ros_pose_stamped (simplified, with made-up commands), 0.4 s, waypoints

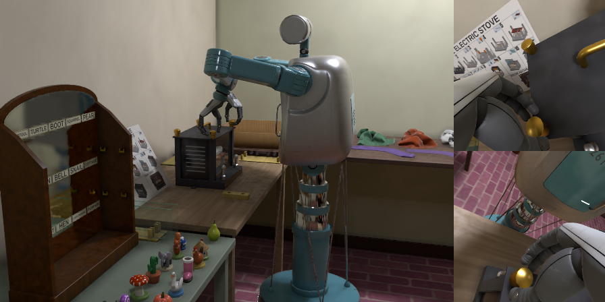R 410 -139 251, 19 -8 -98, -90 39 -20, 34, tips 15 22 124, 24 72 125, 7 72 126. L 414 143 251, -19 -9 -98, -88 -43 21, 34, tips 15 -23 124, 24 -71 126, 6 -72 126. Base. Camera -249 2172 644, 28 -94 -22, -96 -28 0
right_pose: {position: {x: 0.4101, y: -0.1394, z: 0.2509}, orientation: {x: -0.544, y: 0.833, z: -0.086, w: 0.057}}
right_gripper: {position: 0.0343}
right_thumb: {thumb_x: 0.0154, thumb_y: 0.0224, thumb_z: 0.1241}
right_index: {index_x: 0.0236, index_y: 0.0715, index_z: 0.1251}
right_middle: {middle_x: 0.0066, middle_y: 0.0718, middle_z: 0.1256}
left_pose: {position: {x: 0.4138, y: 0.1430, z: 0.2509}, orientation: {x: 0.844, y: -0.526, z: -0.057, w: 0.090}}
left_gripper: {position: 0.0338}
left_thumb: {thumb_x: 0.0153, thumb_y: -0.0226, thumb_z: 0.1242}
left_index: {index_x: 0.0238, index_y: -0.0709, index_z: 0.1256}
left_middle: {middle_x: 0.0062, middle_y: -0.0719, middle_z: 0.1258}
base: {forward: 0.0000, left: 0.0000, turn_left: 0.000}

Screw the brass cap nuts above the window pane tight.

right_pose: {position: {x: 0.4111, y: -0.1404, z: 0.2507}, orientation: {x: -0.833, y: 0.544, z: -0.057, w: 0.089}}
right_gripper: {position: 0.0260}
right_thumb: {thumb_x: 0.0154, thumb_y: 0.0264, thumb_z: 0.1241}
right_index: {index_x: 0.0236, index_y: 0.0675, index_z: 0.1251}
right_middle: {middle_x: 0.0066, middle_y: 0.0658, middle_z: 0.1246}
left_pose: {position: {x: 0.4138, y: 0.1435, z: 0.2510}, orientation: {x: 0.984, y: -0.142, z: -0.016, w: 0.106}}
left_gripper: {position: 0.0238}
left_thumb: {thumb_x: 0.0153, thumb_y: -0.0276, thumb_z: 0.1242}
left_index: {index_x: 0.0238, index_y: -0.0649, index_z: 0.1256}
left_middle: {middle_x: 0.0062, middle_y: -0.0659, middle_z: 0.1258}
